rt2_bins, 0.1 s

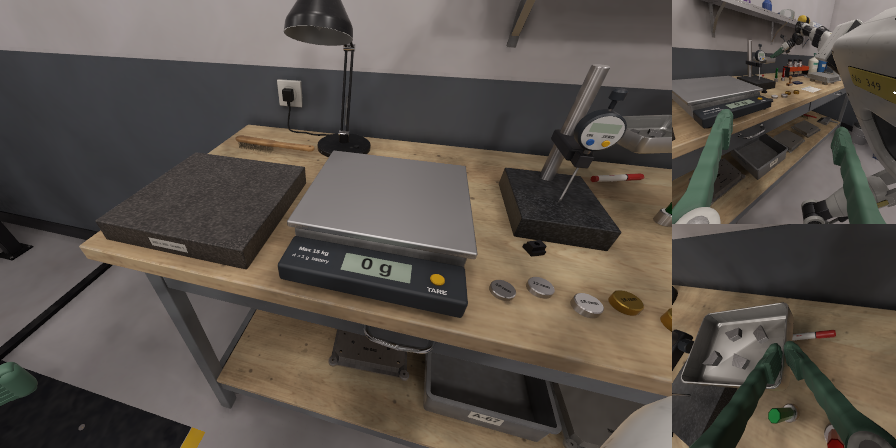R 374 -984 184, 76 -10 -65, -27 -95 -18, 3. L 367 121 178, -9 -99 -7, -99 9 -6, 124. Camera 232 -43 408, 68 -39 -62, -49 -87 0

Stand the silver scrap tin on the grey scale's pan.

0 115 139 132 129 128 137 254 128 128 128 128 128 128 0
